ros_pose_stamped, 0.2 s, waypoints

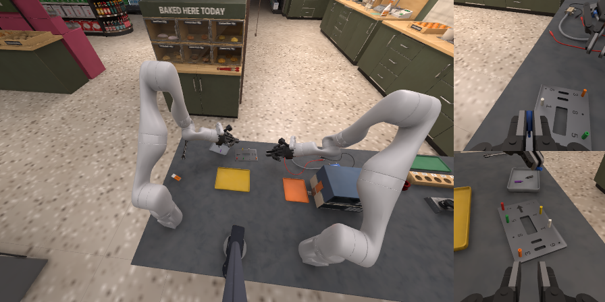R 521 -116 89, 12 82 -57, 99 -14 1, 17. L 557 107 111, 42 -75 -51, -88 -48 -2, 6. Camera -86 17 820, 61 14 -78, 22 -98 0
right_pose: {position: {x: 0.5212, y: -0.1158, z: 0.0890}, orientation: {x: -0.668, y: -0.580, z: -0.355, w: 0.302}}
right_gripper: {position: 0.0170}
left_pose: {position: {x: 0.5572, y: 0.1070, z: 0.1111}, orientation: {x: 0.744, y: -0.449, z: 0.430, w: 0.245}}
left_gripper: {position: 0.0058}

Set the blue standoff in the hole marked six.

right_pose: {position: {x: 0.5374, y: -0.1062, z: 0.0993}, orientation: {x: -0.641, y: -0.603, z: -0.366, w: 0.301}}
left_pose: {position: {x: 0.5604, y: 0.0846, z: 0.1154}, orientation: {x: 0.699, y: -0.497, z: 0.421, w: 0.297}}
left_gripper: {position: 0.0075}
